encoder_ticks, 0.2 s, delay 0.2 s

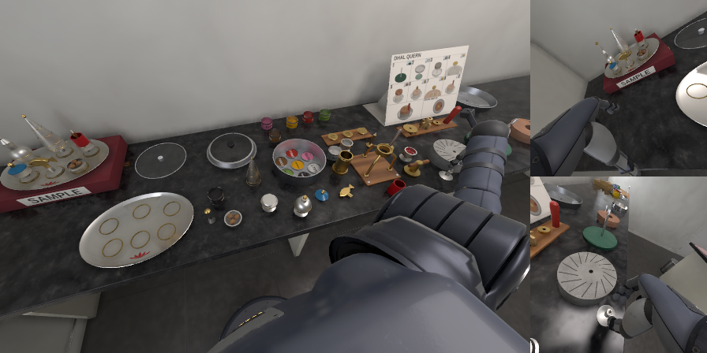R joints -20 49 71 63 10 -73 59, 110 -890 73, 16 -10 -98, -52 -85 0, 30, tips 15 24 125, 24 69 126, 6 69 125, -10 40 66, -21 39 59. L joints 27 51 0 96 50 -83 5, 561 451 174, 0 0 -100, -100 0 0, 96, tips 15 12 123, 23 -106 124, 6 -106 125, -10 -40 66, -22 -39 60. Torso joints 801. Base. Head -34 52. Camera 112 -42 605, 51 -35 -79, -56 -83 0
1823,2609,2855,2760,2158,1217,2724,30,15,24,125,24,69,126,6,69,125,-10,40,66,-21,39,59,2351,2623,2042,3145,2616,1102,2108,96,15,12,123,23,-106,124,6,-106,125,-10,-40,66,-22,-39,60,801,0,0,2048,1660,2639

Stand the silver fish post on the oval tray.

1846,2618,2841,2744,2116,1197,2793,30,15,24,125,24,69,126,6,69,125,-10,40,66,-21,39,59,2351,2623,2042,3145,2616,1102,2108,96,15,12,123,23,-106,124,6,-106,125,-10,-41,66,-22,-39,60,801,0,0,2048,1660,2639
